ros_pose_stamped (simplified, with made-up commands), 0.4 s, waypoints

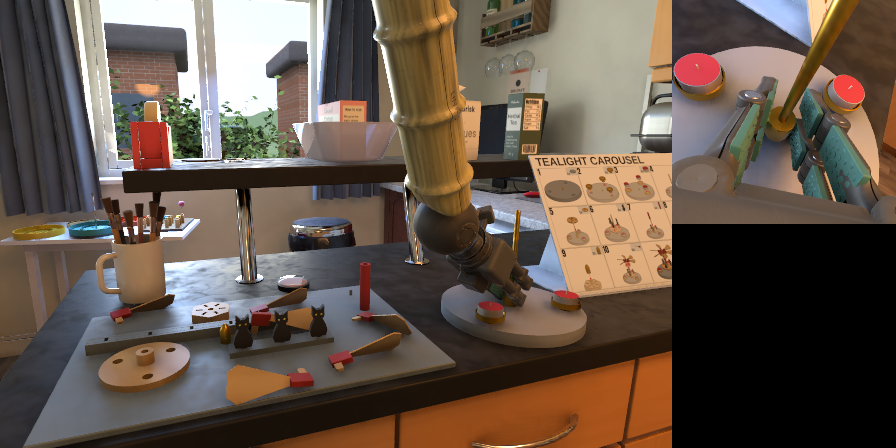R 457 -642 57, -32 -75 -58, -92 40 -1, 24. Base. Camera 390 101 311, 47 -86 -21, -88 -48 0
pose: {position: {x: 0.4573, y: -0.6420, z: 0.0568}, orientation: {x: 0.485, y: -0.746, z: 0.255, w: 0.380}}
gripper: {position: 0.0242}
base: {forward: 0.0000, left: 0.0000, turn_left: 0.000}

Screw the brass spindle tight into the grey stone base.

pose: {position: {x: 0.4551, y: -0.6426, z: 0.0574}, orientation: {x: 0.340, y: -0.824, z: 0.177, w: 0.418}}
gripper: {position: 0.0000}
